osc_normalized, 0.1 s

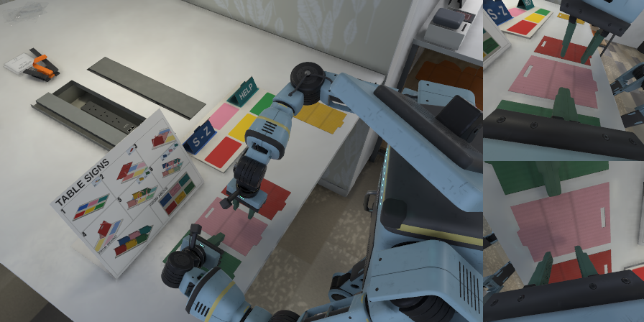R 437 -25 55, 9 -3 -99, 96 -28 10, 44. L 479 77 39, -24 -83 -50, -96 28 1, 0. Base. Camera 236 654 1141, 19 -61 -77, -95 -30 0

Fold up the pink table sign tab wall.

[-0.093, 0.114, -0.023, 0.009, 0.031, 0.000, 0.21, 0.004, 0.001, -0.005, 0.000, 0.000, 0.000, 1.00, 0.000, 0.000, 0.000]
